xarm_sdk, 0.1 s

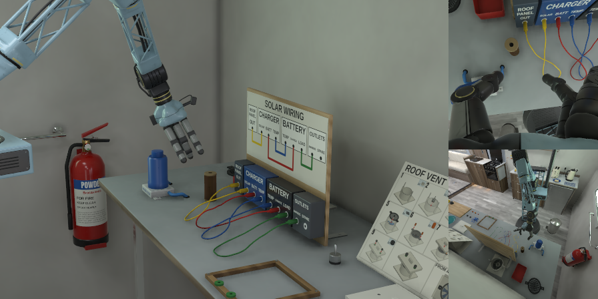R 771 60 202, 36 -15 -92, -38 -92 0, 80, tips 0 -53 176, 30 124 157, 0 50 178, -30 123 159. Camera -490 -1793 780, 59 77 -25, 79 -61 0
arm.set_servo_cartesian([771.1, 60.3, 202.0, -179.8, -22.6, -22.7])
arm.set_gripper_position(446)
arm.move_thumb(0.0, -52.8, 175.8)
arm.move_index(30.3, 124.5, 157.3)
arm.move_middle(0.0, 50.5, 177.8)
arm.move_ring(-30.3, 123.0, 158.5)

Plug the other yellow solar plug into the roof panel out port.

arm.set_servo_cartesian([749.1, 59.7, 218.8, -180.1, -22.1, -22.7])
arm.set_gripper_position(448)
arm.move_thumb(0.0, -52.7, 176.2)
arm.move_index(30.3, 124.4, 157.4)
arm.move_middle(0.0, 50.9, 177.8)
arm.move_ring(-30.3, 124.8, 156.8)
